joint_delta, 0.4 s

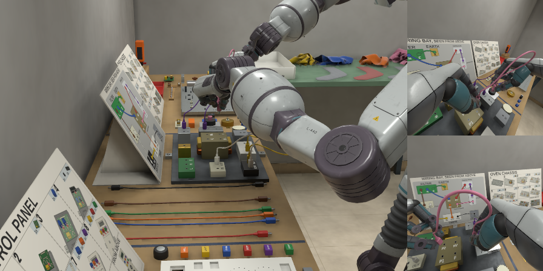R joints 26 87 -44 128 28 -37 107, 541 -367 179, 23 47 -85, 89 -45 0, 0, tips 21 43 153, 24 70 155, 9 56 78. L joints 53 20 -64 105 49 -49 56, 550 -251 184, -30 -61 -73, -88 47 -4, 0, tips 22 -45 153, 24 -72 156, 9 -56 80. Torso joints 560. Base. Camera 658 1147 582, -4 -94 -34, -100 5 0

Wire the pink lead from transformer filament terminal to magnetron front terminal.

R453467479445383522582501t503516495i503484494m500500500 L480470472432507541457500t502488496i502511496m500500500 B500500500
